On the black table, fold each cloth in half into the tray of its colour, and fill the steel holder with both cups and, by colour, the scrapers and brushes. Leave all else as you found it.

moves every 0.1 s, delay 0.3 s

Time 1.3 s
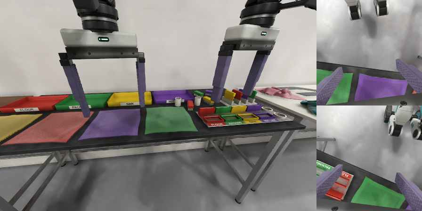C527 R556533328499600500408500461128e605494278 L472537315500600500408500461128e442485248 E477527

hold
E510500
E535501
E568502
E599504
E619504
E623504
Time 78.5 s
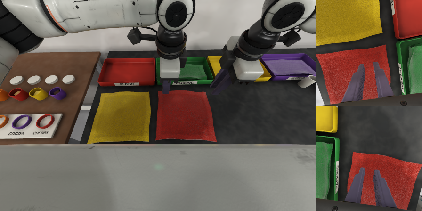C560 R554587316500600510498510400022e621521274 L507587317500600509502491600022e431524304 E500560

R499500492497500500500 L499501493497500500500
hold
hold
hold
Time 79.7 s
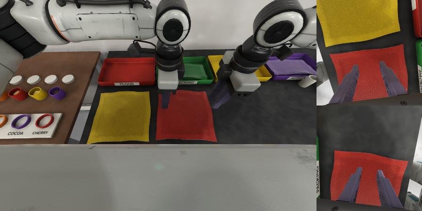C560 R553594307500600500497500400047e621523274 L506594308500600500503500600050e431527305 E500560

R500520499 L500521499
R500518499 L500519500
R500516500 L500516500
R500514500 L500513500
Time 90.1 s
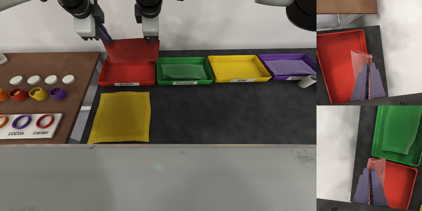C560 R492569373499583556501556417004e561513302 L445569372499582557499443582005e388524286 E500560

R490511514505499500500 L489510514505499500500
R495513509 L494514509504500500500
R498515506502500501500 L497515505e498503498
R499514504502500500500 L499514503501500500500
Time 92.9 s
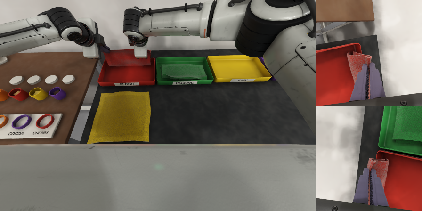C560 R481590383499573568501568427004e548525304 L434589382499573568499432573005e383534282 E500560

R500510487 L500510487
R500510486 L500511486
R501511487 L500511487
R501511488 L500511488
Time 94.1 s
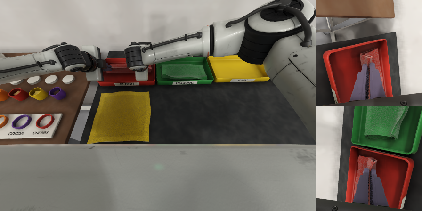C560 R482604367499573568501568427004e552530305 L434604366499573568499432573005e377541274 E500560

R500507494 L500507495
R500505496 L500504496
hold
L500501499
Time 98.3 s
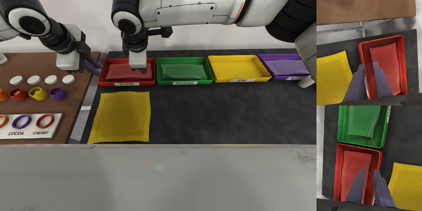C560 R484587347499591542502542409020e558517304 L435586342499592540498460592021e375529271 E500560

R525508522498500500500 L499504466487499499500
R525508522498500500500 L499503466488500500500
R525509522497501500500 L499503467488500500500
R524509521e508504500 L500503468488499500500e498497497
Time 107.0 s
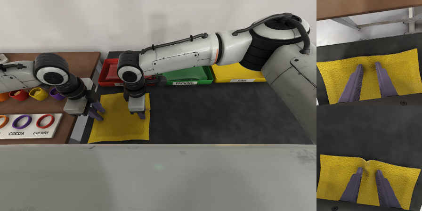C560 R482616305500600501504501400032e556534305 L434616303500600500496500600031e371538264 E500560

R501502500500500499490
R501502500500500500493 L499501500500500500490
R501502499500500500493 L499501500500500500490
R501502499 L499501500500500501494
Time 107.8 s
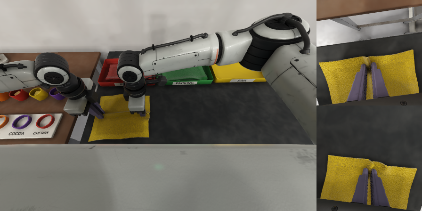C560 R481616305500600501504501400007e556534305 L434616303500600500496500600011e371538264 E500560

hold
hold
hold
hold
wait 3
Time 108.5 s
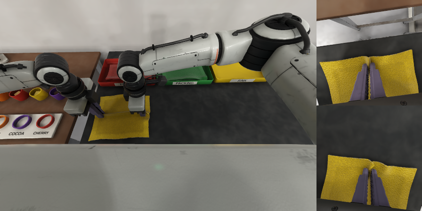C560 R481616305500600501504501400007e556534305 L434616303500600501497499600005e371538264 E500560

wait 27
R501498499e499495501 L499497500
R501494499 L499492500
R500487500 L500486500e499491500
R500481500 L500481500
R501475500 L500475500
R500470500 L500471500
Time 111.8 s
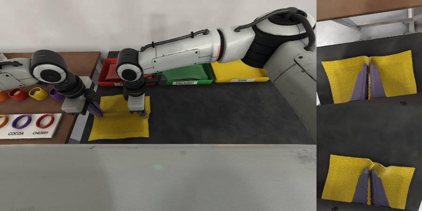C560 R482613305500600500504500400006e556532305 L434613303500600501497500600005e371536264 E500560

R500467501 L500468500
R501466500 L500466500
R500465500e501481498 L500465500
R500465500e500479497 L500465500
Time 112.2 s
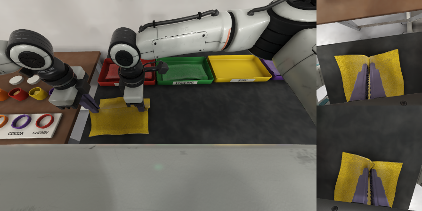C560 R482602305500600500504500400006e557527305 L434602303500600501496499600005e370533264 E500560

R501465502e500482497 L500465502
R503467504e502482496 L502467504
R505470508502501500500e504483496 L505470509502500500500
R507474512505501500500 L507475514505501501500
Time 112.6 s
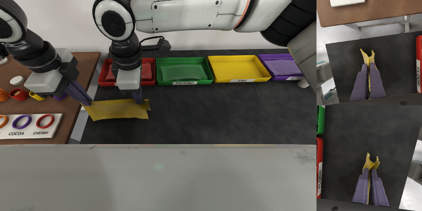C560 R482585305500600500504500400006e557518304 L435585304500600501496499600005e371527264 E500560

R507479513506501500500 L507480515506501501500
R507484512505501500500 L506484513505501500500
R505489509504501500500 L505489510504501500500
R503493506 L503492507
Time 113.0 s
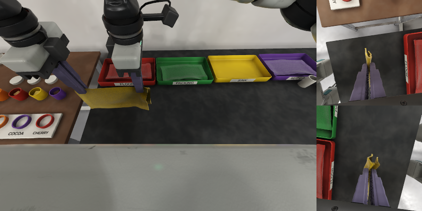C560 R484574309500600505503505400006e559512302 L437574308500600505497495600005e373523267 E500560

R502497503 L501496504502500500500
R501499501501500500500
hold
hold
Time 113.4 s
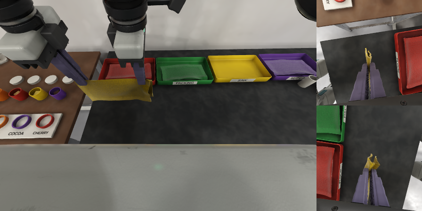C560 R486570313499600510502510400006e561509301 L439569312500600510498490599005e375521270 E500560

R500500500500500499500 L500500500
hold
hold
hold
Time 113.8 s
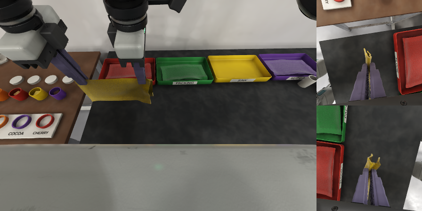C560 R486569313499599510502511401006e562509301 L439569312500599511498489599005e375521270 E500560

B500500499
B499500494
B497500486
R501500500 B496500479
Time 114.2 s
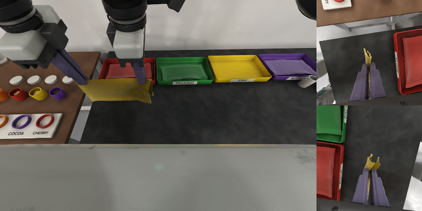C560 R486569313500599510502510401006e561509301 L439569312500599511498489599005e375521270 E500560

L501500500 B495500472
B493500465
B492500459
R501500500 B491501453
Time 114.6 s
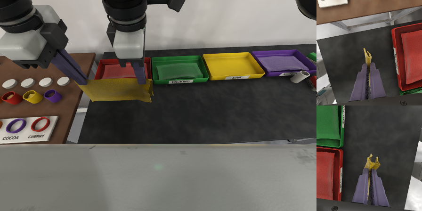C560 R486569313500599510502510401006e560509302 L439569312500599511498489599005e374521269 E500560

R501500500 B490501447
R501500500500501500500 B489501441
L501499500 B488500437
B487500432
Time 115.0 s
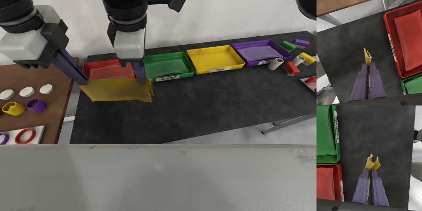C560 R486570313500599510502510401006e559509303 L439570312500599511498489599005e374521268 E500560

B486501428
L500500500 B486501425
B485501422
B485501420
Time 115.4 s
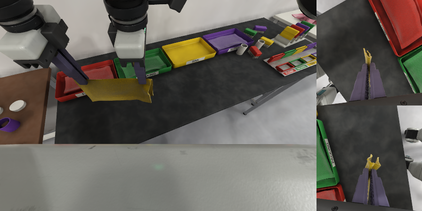C560 R486569313500599510501510401006e561509301 L439569312500599511498489599005e375521270 E500560

L500500500500501500500 B485502418
B485502418
B484501417
B484501417
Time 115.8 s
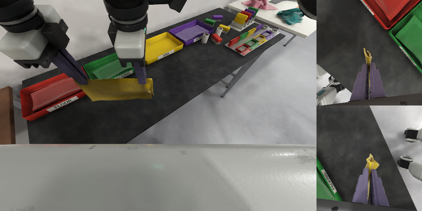C560 R486569313500599510501510401006e559509304 L439569312500599511498489599005e373521267 E500560

B484501418
B485501420
B486501422
B486501425
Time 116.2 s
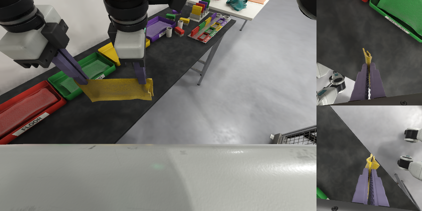C560 R486569313500599510501510401006e559509304 L439569312500599510499490599005e373521267 E500560

B486501428
B487501432
B488501436
B489500441
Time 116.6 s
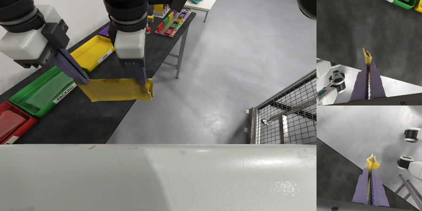C560 R486570313500599510501510401006e559509304 L439570312500599510499490599005e374521267 E500560

B490500447
R500500500 L500500499 B491500453
B492501458
L499500500 B493501465
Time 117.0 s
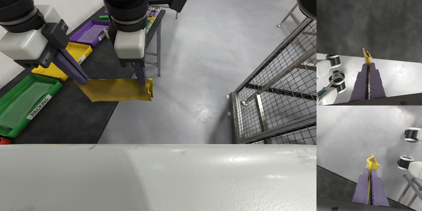C560 R486569313500599510501510401006e560509303 L439569312500599510499490599005e374521268 E500560

B495500472
L499500500 B496500478
R500500500 B497500485
R499500500 L499500499 B499500493
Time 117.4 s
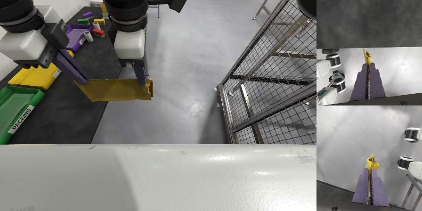C560 R486570313500599510501510401006e561509302 L439569312500599511499489599005e374521269 E500560

B502500499
B507500500
B513500500
B520500500
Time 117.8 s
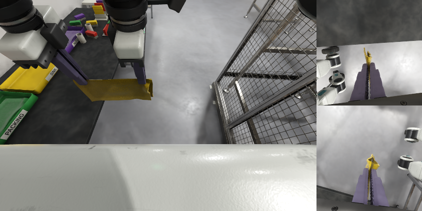C560 R486569313500599511501511401006e561509301 L439569312500599511499489599005e375521270 E500560

B527500500
B534500500
B540500500
B545500500
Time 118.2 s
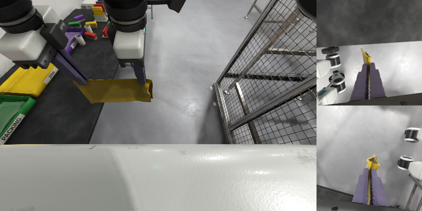C560 R486569313500599511501511401006e561509300 L439569312500599511499489599005e375521268 E500560

B550500500
B554500500
B558500500
B562500500
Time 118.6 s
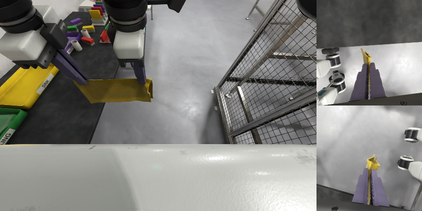C560 R486569313500599511501511401006e561509301 L439569312500599511499489599005e375521270 E500560

B566500500
B568500500
B570500500
B571500500
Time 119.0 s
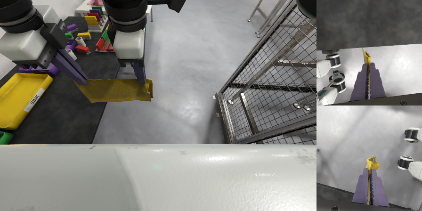C560 R486569313500599511501511401006e561509298 L439569312500599511499489599005e375521266 E500560

B572499500
B572499499
B571500499
B569501500
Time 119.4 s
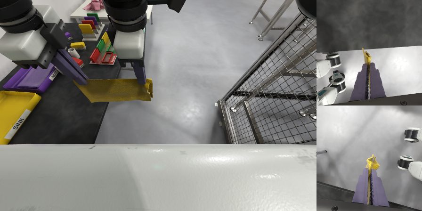C560 R486570313500599510501510401006e561509297 L439569312500599511499489599005e375521266 E500560

B567500501
B565500500
B562500500
B558500500
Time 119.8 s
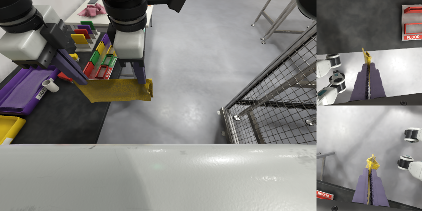C560 R486570313500599510501510401006e561509297 L439570312500599510499490599005e375521266 E500560

B553500500
B548500500
B543500500
B538500500
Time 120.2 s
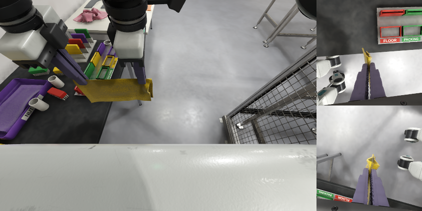C560 R486570313500599510501510401006e561509298 L439570312500599510499490599005e375521267 E500560

B532500500
B525500500
B519500500
B512500500
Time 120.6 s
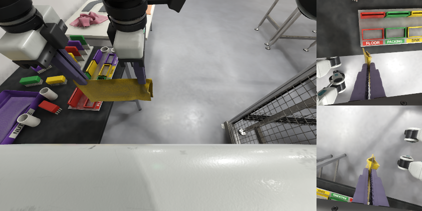C560 R486570313500599510501510401006e561509299 L439570312500599510499490599005e375521268 E500560

B506500500
B501500502
B500500508
B501500516
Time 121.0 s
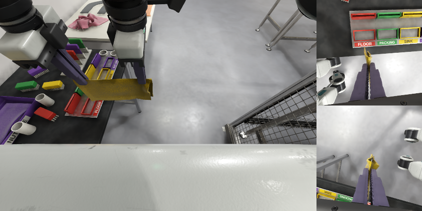C560 R486570313500599510501510401006e561509301 L439570312500599510499490599005e375521269 E500560

B502500523
R499500500500499500500 L499500500500499500500 B503500530
L499500500 B503500537
L499500500 B503500543
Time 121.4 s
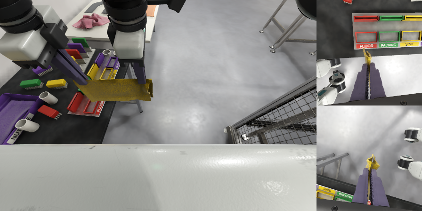C560 R486570313500599510501510401006e562509301 L439569312500599511499489599005e375521271 E500560

B503500549
B504500555
B505500560
B505500564
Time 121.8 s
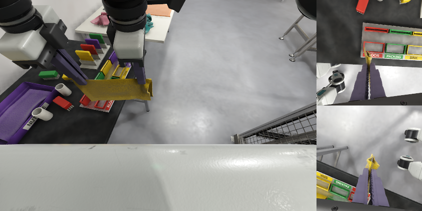C560 R486569313500599510502510401006e563509300 L438569312500599511498489599005e376521272 E500560

B505501569
R499500500 L499500499 B505501573
B505500576
B505500578
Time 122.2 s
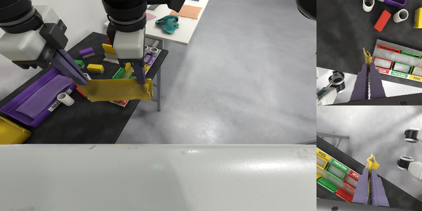C560 R486570313500599510502510401006e563509299 L438569312500599511498489599005e376521272 E500560

B505500581
B506501582
B506501583
B506500583
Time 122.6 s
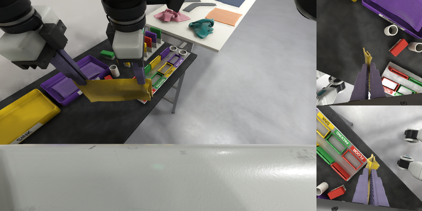C560 R486570313500599510502510401006e563509299 L438569311500599511498489599005e376521273 E500560

B506500583
B506500582
B506501580
B505501577
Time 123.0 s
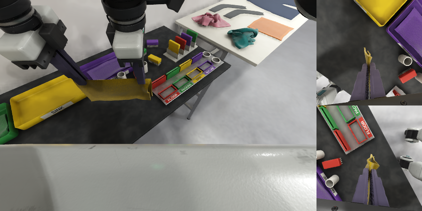C560 R486570313500599510502510401006e563509299 L438570311500599511498489599005e376521273 E500560

B505501574
B505500571
B505500568
R501500500 B504500563
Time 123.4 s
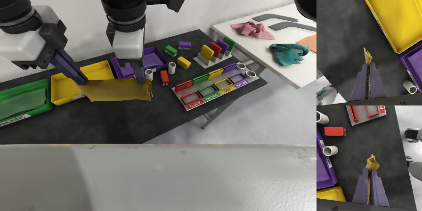C560 R486570313500599510502510401006e563509299 L438570311500599511498489599005e376521272 E500560

B504500558
B504500552
B503500546
L501500501 B503500540
